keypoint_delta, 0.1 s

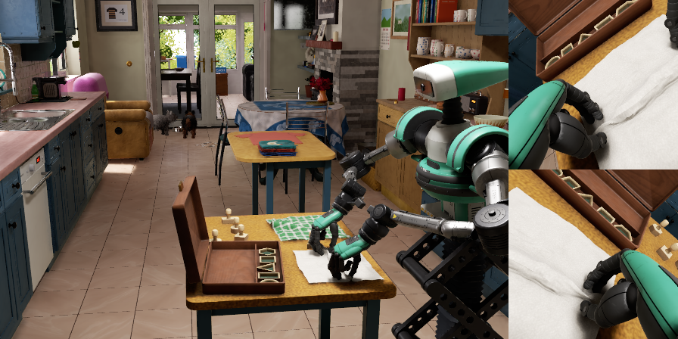R 228 699 1718, 1 100 -10, -98 -1 -20, 16, tips 15 30 124, 24 60 126, 7 62 125, -10 41 66, -21 39 60. L 262 698 1531, -1 100 10, 100 1 -1, 18, tips 15 -28 125, 24 -60 126, 7 -62 125, -10 -40 66, -21 -39 60. Base. Camera 714, 0 24 97, 100 0 0

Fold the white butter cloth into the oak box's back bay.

R499504500495500499509501501t500503500i500495500m500496501r500500500l500500499 L500503499489501500510501500t500494499i500506499m499505500r500501500l500500500
